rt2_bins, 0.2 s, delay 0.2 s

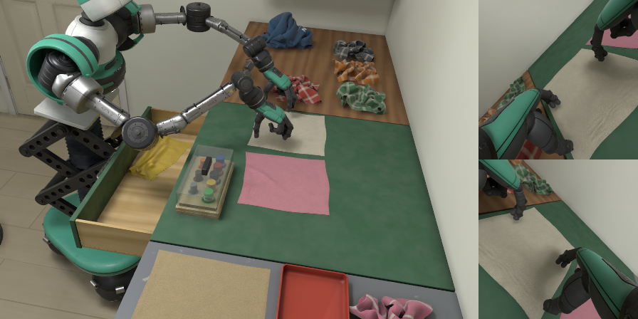R 689 -90 879, 0 1 -100, 98 21 0, 75, tips 15 2 124, 24 91 126, 6 92 125, -10 40 66, -21 39 59. L 689 104 880, 1 0 -100, -98 20 -1, 75, tips 15 -2 124, 23 -91 125, 7 -92 125, -10 -40 66, -22 -40 59. Base. Camera 753 -1242 1643, -11 79 -60, 98 17 5

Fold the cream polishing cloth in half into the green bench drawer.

0 139 128 127 128 128 128 56 128 128 128 128 128 128 128 128 128 128 128 128 128 128 128 140 128 127 128 128 128 55 128 128 128 128 128 128 128 128 128 128 128 128 128 128 128 128 128 128
